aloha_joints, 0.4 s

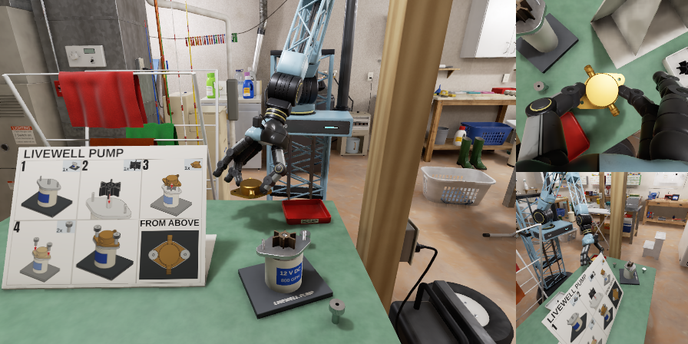R joints -25 29 -31 126 8 -4 103, 713 -80 1018, 52 -25 -82, -35 -94 6, 54, tips 0 -40 175, 30 95 176, 0 37 178, -30 95 176. Torso joints 564. Base. Camera 1400 73 1316, -92 -18 -36, -19 98 -1
[-0.435, 0.515, -0.538, 2.205, 0.132, -0.071, 1.800, 0.35, 0.000, -0.040, 0.175, 0.030, 0.095, 0.176, 0.000, 0.037, 0.178, -0.030, 0.095, 0.176, 0.564, 0.000, 0.000, 0.000]

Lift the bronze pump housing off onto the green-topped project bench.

[-0.403, 0.688, -0.480, 2.197, 0.147, -0.208, 1.900, 0.26, 0.000, -0.024, 0.172, 0.030, 0.095, 0.176, 0.000, 0.013, 0.172, -0.030, 0.094, 0.176, 0.565, 0.000, 0.000, 0.000]
